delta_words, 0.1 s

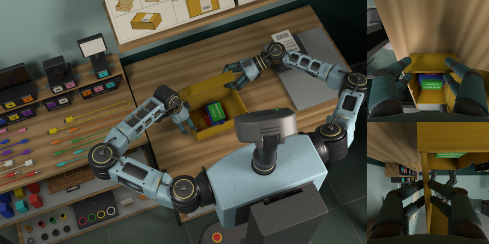R 38 1543 980, -89 35 -31, 33 0 -94, 1, tips 18 -11 128, 19 6 126, -19 11 128, -19 -8 127. L -110 1599 849, 24 97 8, -33 0 94, 63, tips 19 40 131, 19 -39 131, -19 -41 131, -19 41 131. Base. Camera 2504, -7 88 47, 100 8 0

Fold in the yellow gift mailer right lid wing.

R down 1 tipaway 0 close 1t500504499i500494497m500492497r500507497 L down 8 tipleft 1 open 1t500500500i500500500m500502501r500499501 B500500500
